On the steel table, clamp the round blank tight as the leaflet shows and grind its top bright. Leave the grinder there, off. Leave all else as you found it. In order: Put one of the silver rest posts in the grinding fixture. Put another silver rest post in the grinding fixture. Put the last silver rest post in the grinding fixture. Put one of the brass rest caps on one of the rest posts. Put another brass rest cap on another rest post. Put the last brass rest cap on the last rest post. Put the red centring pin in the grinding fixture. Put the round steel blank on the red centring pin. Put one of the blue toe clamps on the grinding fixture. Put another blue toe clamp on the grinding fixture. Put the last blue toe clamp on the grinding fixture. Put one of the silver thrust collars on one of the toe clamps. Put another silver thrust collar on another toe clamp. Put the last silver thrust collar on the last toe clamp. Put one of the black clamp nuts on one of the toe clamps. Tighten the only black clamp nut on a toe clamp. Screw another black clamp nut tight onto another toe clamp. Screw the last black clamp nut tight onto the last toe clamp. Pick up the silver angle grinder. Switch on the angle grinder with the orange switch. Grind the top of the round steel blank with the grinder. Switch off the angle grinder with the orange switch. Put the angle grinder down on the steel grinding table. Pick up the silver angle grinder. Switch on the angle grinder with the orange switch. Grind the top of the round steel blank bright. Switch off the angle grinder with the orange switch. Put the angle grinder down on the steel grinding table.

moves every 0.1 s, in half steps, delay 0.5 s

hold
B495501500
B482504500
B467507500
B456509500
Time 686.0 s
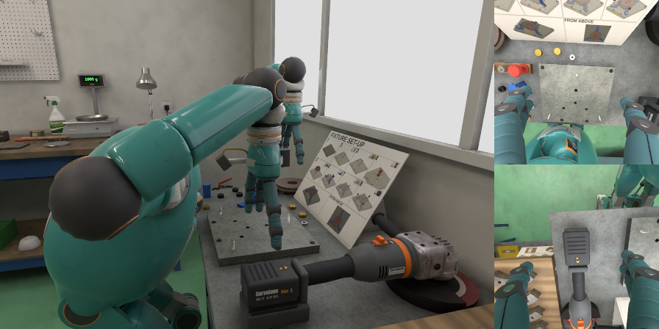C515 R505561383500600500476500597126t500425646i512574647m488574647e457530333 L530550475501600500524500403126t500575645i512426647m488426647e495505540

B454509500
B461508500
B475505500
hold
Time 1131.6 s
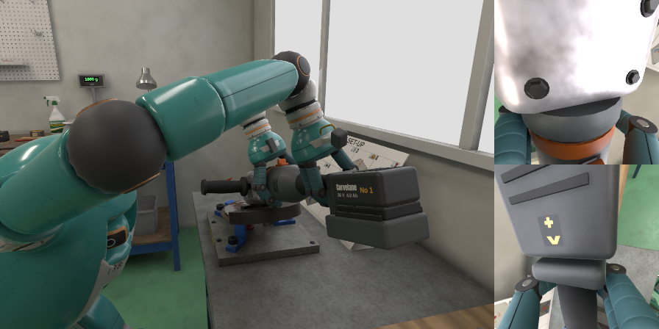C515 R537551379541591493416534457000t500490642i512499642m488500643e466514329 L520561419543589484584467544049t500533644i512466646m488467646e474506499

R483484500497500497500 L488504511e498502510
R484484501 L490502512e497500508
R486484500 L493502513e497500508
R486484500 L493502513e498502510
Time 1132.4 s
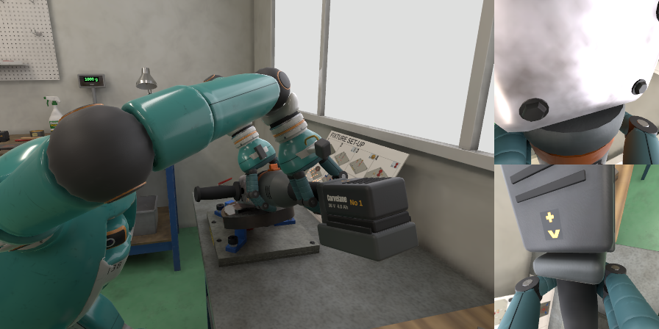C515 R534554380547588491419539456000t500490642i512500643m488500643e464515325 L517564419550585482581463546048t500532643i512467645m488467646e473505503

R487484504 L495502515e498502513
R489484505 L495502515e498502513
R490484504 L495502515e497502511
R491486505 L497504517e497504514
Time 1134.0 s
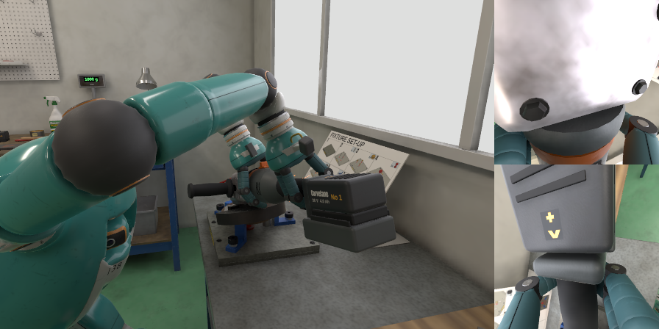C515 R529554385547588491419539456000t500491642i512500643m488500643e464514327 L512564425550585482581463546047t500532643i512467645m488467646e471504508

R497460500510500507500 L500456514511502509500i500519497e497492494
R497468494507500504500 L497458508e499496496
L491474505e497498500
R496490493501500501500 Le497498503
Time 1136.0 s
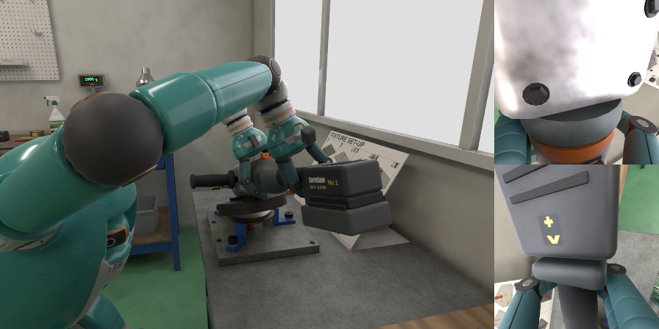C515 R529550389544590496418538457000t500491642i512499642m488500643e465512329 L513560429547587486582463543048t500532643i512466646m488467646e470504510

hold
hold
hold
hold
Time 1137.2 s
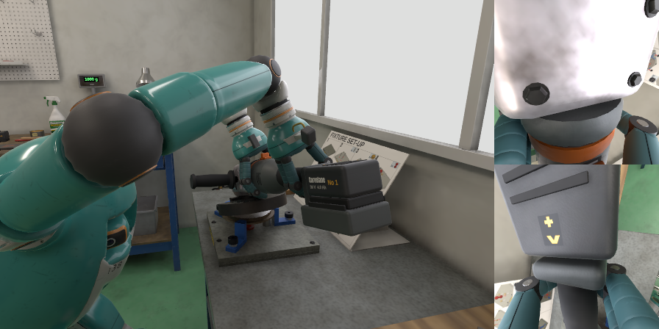C515 R529550389544590496418538457000t500491642i512499642m488500643e465512329 L513560429547587486582463543048t500532643i512466646m488467646e470504510

R481490488500506503500 L484484504500506503500
R459488483500512503500 L473482501501512504500
R428486477500520503500 L455480499500520506500
R402486472500528506500e465482469 L438478496498528507500
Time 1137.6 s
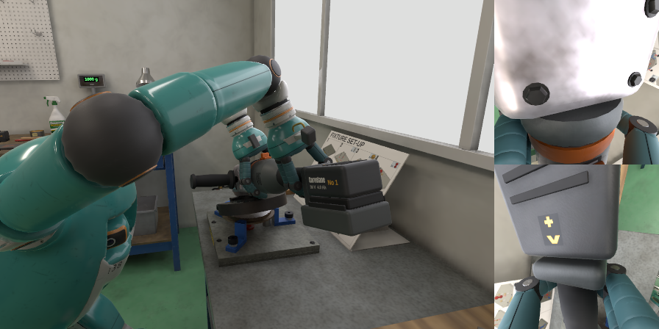C515 R529550389544590496418538457000t500491642i512499642m488500643e465512329 L513560429547587486582463543048t500532643i512466646m488467646e470504510

R383484473501532507500e461478471 L429478495498534507500i500521495
R375484478500534508500e461476476 L427476495500536508500
R370484482500536508500e465476484 L425478497500536508500e487498521
R372484487500538508500e468474489 L425476497500536508500e488498519
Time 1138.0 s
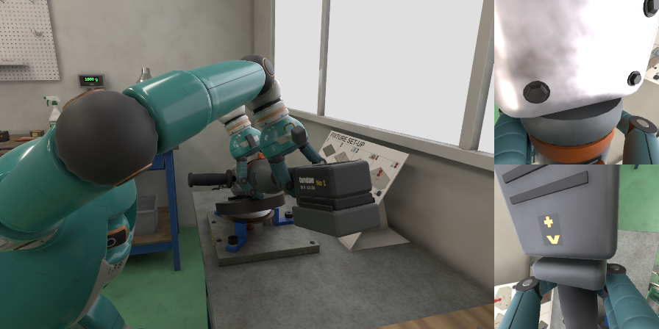C515 R524550387543590493415537462000t500491642i512499642m488500643e464512328 L510560428545588484585464539048t500532643i512466646m488467646e470504511

R370482494501536510500e469468496 L424476498500538508500e490498518
R370482499501536510500e470466503 L425476499500538508500e491500517
R375484505500534508500e477468511 L429478501500534508500e493502515
R387490508498532510500e493478515 L433484502500532508500e495504510
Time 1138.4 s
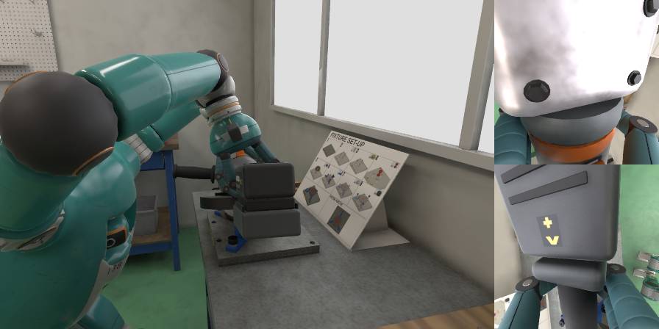C515 R500548382537591483407534484000t500491642i512499642m488500643e456508323 L495558426536589473593468517048t500532643i512467646m488467646e467504515

R415500506500526508500 L449496501500524508500e500506506
R445512506500516506500 L469506502501516507500e503506503
R472516502500508506500 L484508501e503504500
R489512500 L496502501e501502499
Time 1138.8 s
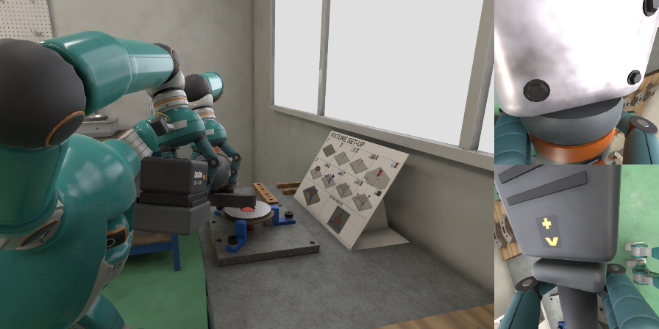C515 R472546381527593475405530509000t500491642i512499642m488500643e450501322 L480556425524590465596472492048t500532643i512467646m488467646e465504519

L497496503e500500497
R496496501 Le500498497
L497486503
hold
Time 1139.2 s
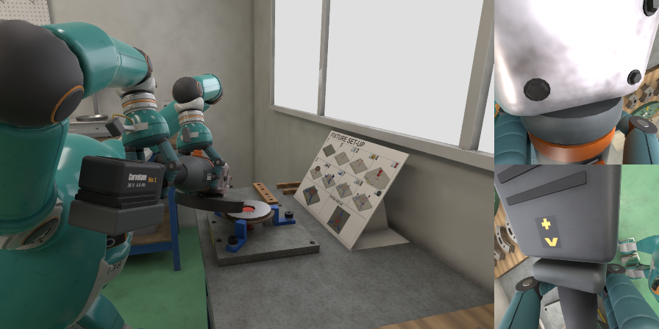C515 R457548382520593470407528523000t500491642i512499642m488500643e448497325 L470558425515591461594475477048t500532643i512467646m488467646e465506521

hold
L499486501501500501500
hold
hold
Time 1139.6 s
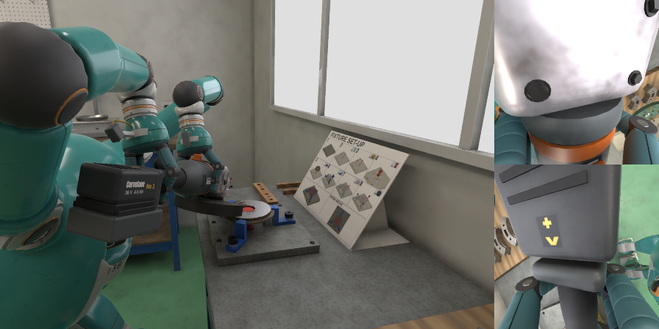C515 R456550382519594470407526524000t500491642i512499642m488500643e449497325 L470560425515591461594475477048t500532643i512467646m488467646e466507522

R496498498 L496492501
R497504497500498503500 L494500500501498504500
R496512498 L494510500
R496514501498500504500 L496516501498500504500e501506501
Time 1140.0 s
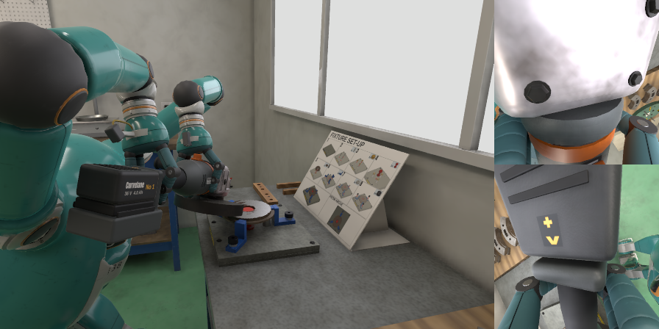C515 R456550382519594470407526524000t500491642i512499642m488500643e449497325 L470560425515591461594475476048t500532643i512467646m488467646e466507522

R497506506494500506500 L496514504494500506500e501514510
R498494510490500507500 L496512507493500510500e501520516
R500486514 L498508510494500508500e497514514
R500486517 L501508513e497512514
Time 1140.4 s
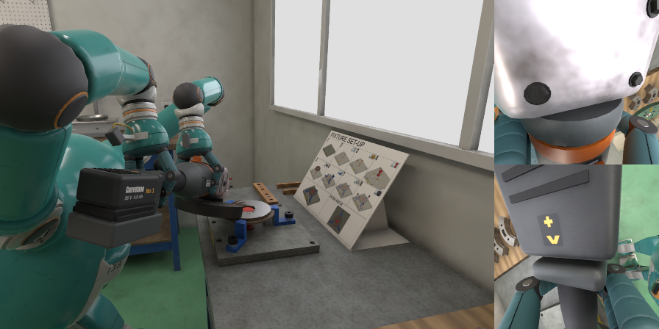C515 R456553382518594470406525524000t500491642i512499642m488500643e450498325 L470563424514591461594476477048t500532643i512467646m488467646e467508521

R500486517 L502506514i500517497e495508510
R501486516 L502504514e495508510
R502486517 L502502514e495508510
R502486517 L505504514e495510513
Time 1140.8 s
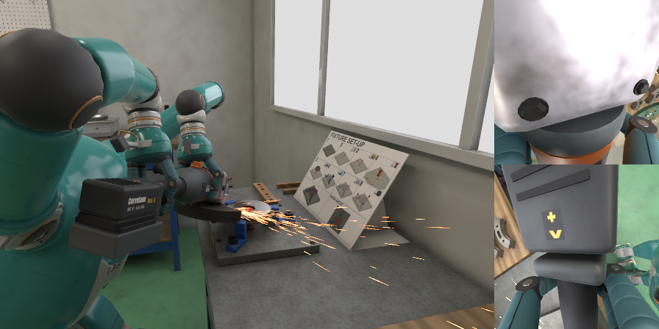C515 R456555382515593465405523522000t500491642i512500643m488500643e452498328 L469565425511590457595478478046t500532643i512468645m488468646e467510524

R504486516 L507504513e495510513
R502486514 L505502511e495506510
R502486514 L505502511e496506507
R504486513 L505502511e495508510
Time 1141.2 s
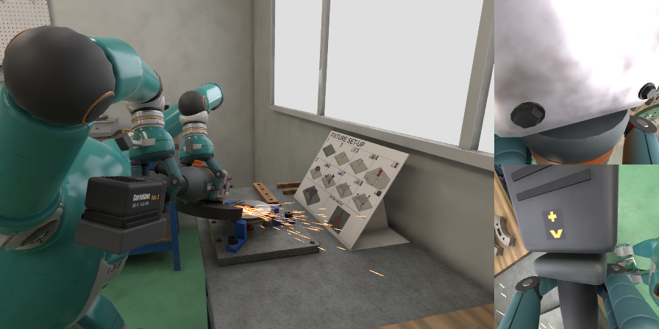C515 R457555385515593465405524522000t500491641i512500643m488500643e454497331 L470565427511590457595479479044t500531643i512470644m488469646e465511527

R505488514 L508504512e495508510
R507486513 L508502512e496506507
R505486511 L510502510e497508508
R504488510 L508502509e498508504
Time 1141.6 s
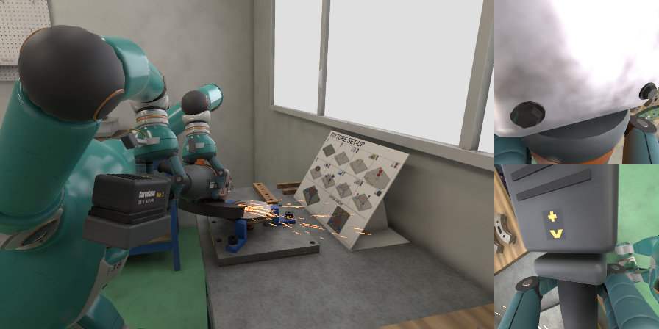C515 R458555388515593465405524522000t500491641i512500643m488500643e455497334 L471565430510590457595479479044t500531643i512470644m488470646e464512529

R501488507 Le500506503
hold
hold
hold
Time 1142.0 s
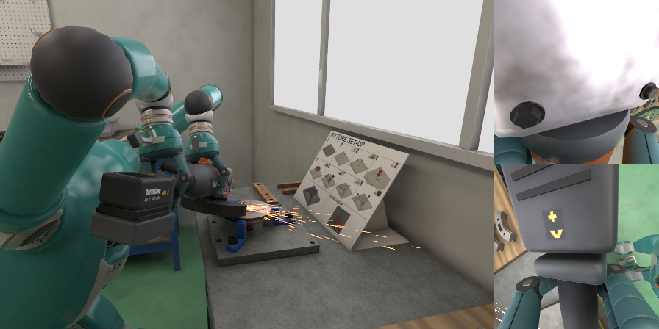C515 R460555390515593466405523522000t500491641i512500643m488500643e457496336 L472565432510590457595479479043t500531643i512470644m488470645e463513532

hold
hold
hold
R500488503
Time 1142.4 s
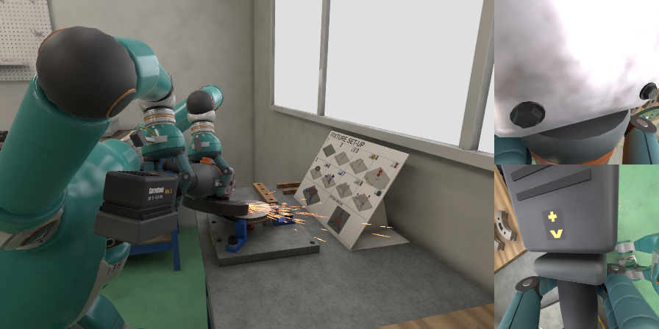C515 R460555391515593465405524522000t500491641i512500643m488500643e457496337 L473565433510590457595479479043t500531643i512470644m488470645e462514533

R503488506 L504502504
R505488509 L508502509
R507486510 L510502510
R508486509 L511502509
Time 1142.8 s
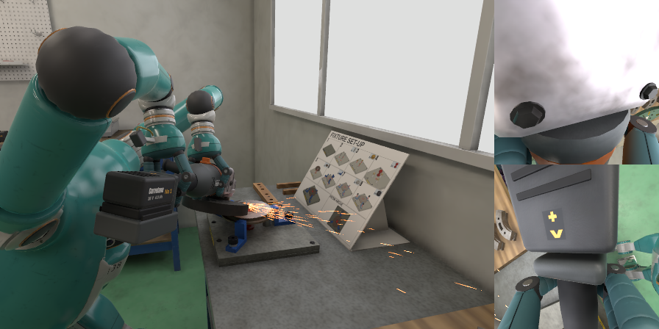C515 R460555391515593465405524522000t500491641i512500643m488500643e457496337 L473565433510590457595479479043t500531643i512470644m488470645e462514533

R508488509 L511502509
R510488507 L513504507
R511488509 L513502507
R511488509 L513502507
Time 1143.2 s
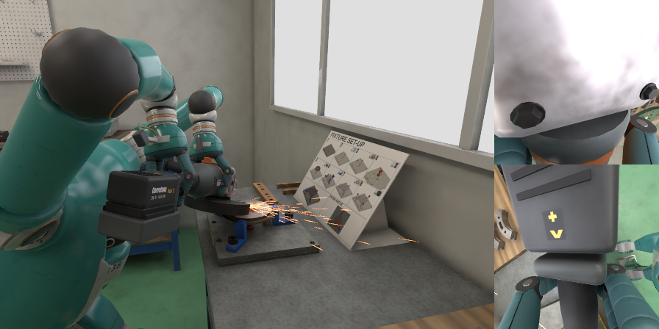C515 R462555392515593466405523522000t500491641i512500643m488500643e458497338 L475565435510590457595479479043t500531643i512470644m488470645e462515534

R511488506 L514502506
R513486505 L514502503
R514486503 L517502503t500481495i500515498m500518496
R516484502 L517498503
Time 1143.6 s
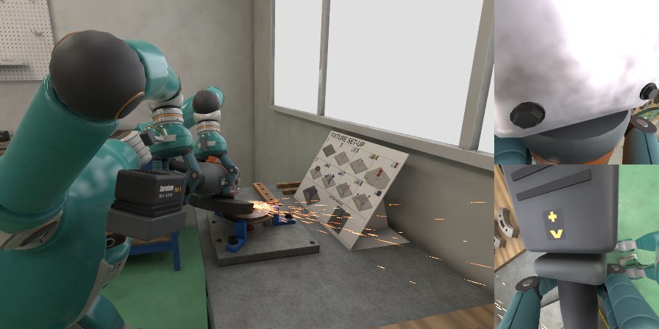C515 R464555394515593466405523522000t500491641i512500643m488500643e459497339 L477565436511590457595479479043t500531643i512470644m488470645e462516535

R507474499506500497500 L511478500506502497500e503486486
R499464496510500493500 L504458499512502492500e501470477
R494470494509500495500 L499458499t500482496i500517497e498476483
L494472503e497490494
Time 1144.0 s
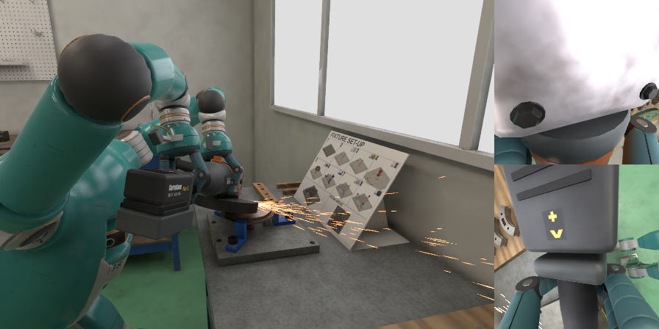C515 R468555395515593466405523522000t500491641i512500643m488500643e460498340 L480565437510590457595479479043t500531643i512470644m488470645e462517535

Le497494497
hold
hold
hold
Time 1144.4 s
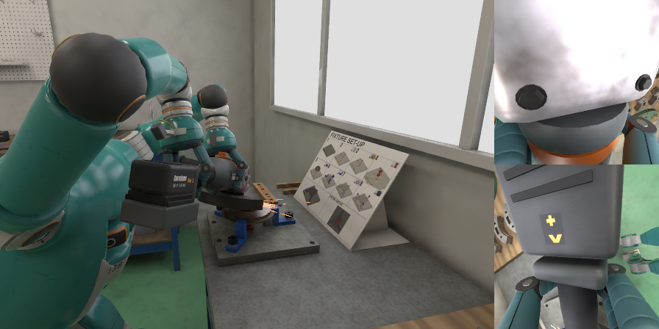C515 R470551394518594470406526524000t500491641i512499642m488500643e458498337 L483561436514591461594476477044t500531643i512470645m488470645e462514532

hold
hold
hold
hold
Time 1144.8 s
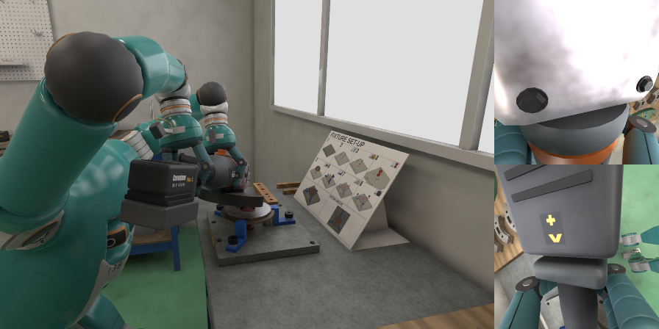C515 R470551395518594470406526524000t500491641i512499642m488500643e458498337 L483561437514591461594476477044t500531644i512470645m488470645e462513533

hold
hold
R476492487 L476488492
R457492475500500503500 L458492479
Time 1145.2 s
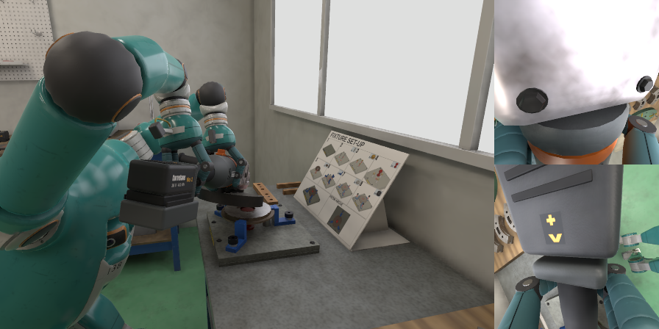C515 R470551395518594470406526524000t500491641i512499642m488500643e458498337 L483561437514591461594476477044t500531644i512470645m488470645e462513533

R446492469 L446492472501500501500
R447492470499500501500 L447492473
R450492473 L450492476500502503500
R454494475498500504500 L454496478
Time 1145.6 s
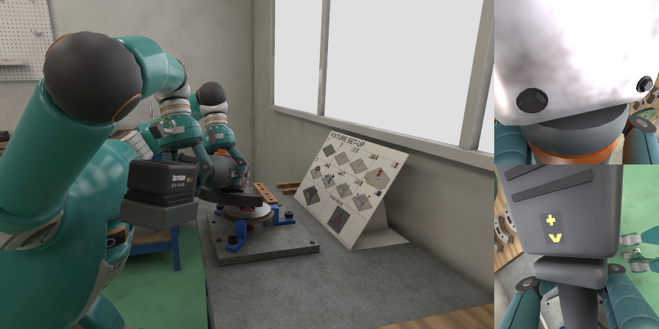C515 R469551394518594470406526524000t500491641i512499642m488500643e458498337 L483561436514591461594476478044t500531644i512470645m488470645e462513533

R471504484e502512487 L469504485500502503500e506490483
R486512494498500504500 L486514497497500503500e502502496
R498508504493500507500 L497516506494500506500e501516510
R501496510490500510500 L497512508491502508500e498522518
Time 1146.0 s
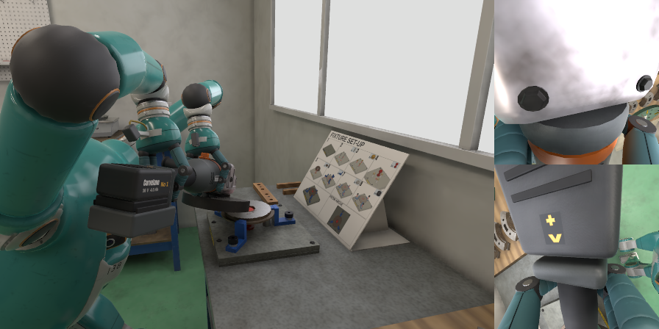C515 R459551388518593469406526523000t500491641i512499642m488500643e454497332 L472562430514591460595476478044t500531644i512470645m488470645e464511528

R498488513 L500510508e498518516
R500486511 L503508509498502504500e498512510
R501486510 L504508507e498510510
R503486511 L505508509e497508508
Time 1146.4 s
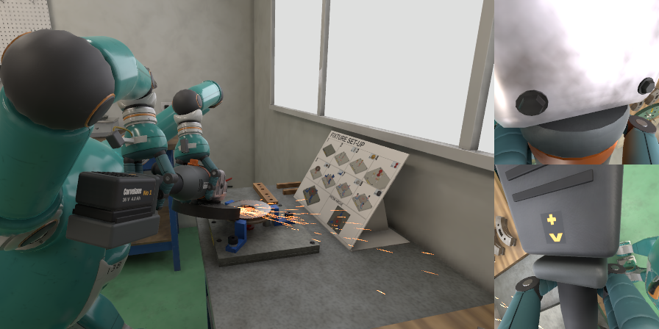C515 R454554385516592465406525522000t500491641i512499642m488500643e455498331 L467565427512589457595477479044t500531644i512471645m488470645e465510526

R501486513 L505508511e497510508
R500484508 L520510509e497514511
R503486509 L505504511t500482495i500511499m500513497e495514515
R498486510 L501504513e495512513
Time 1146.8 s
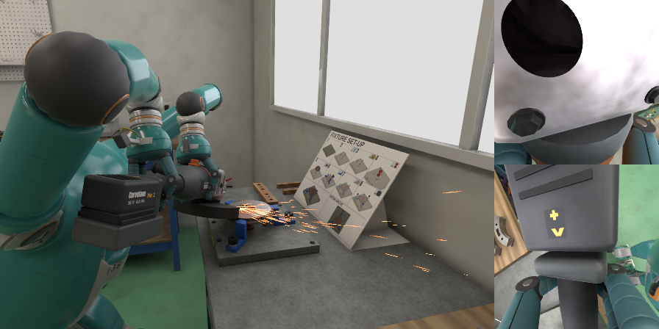C515 R455555387514592464405523522000t500491641i512500643m488500643e457498334 L467566428510589455596479480042t500531644i512472645m488471645e464512529

R498486510 L501504513e495510510
R503486509 L505504511e495508510
R504486507 L507504510e495508510
R503486509 L505504511e495510510
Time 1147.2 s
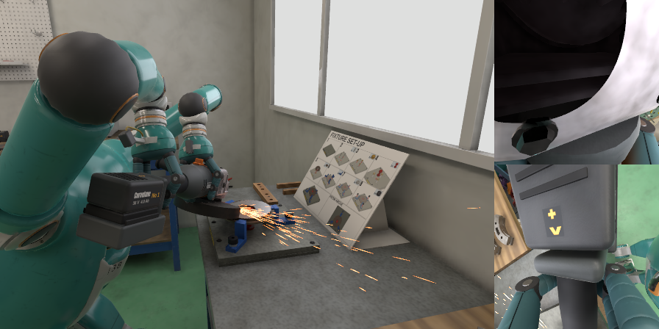C515 R456555389513592463405522522000t500491641i512500643m488499643e458498336 L469566430510589455596479480039t500530644i512475644m488475645e463513530

R503486509 L505504511e496508507
R503486509 L505504511e497510508
R504486507 L507504510e497508506
R504486507 L507504510e497508506
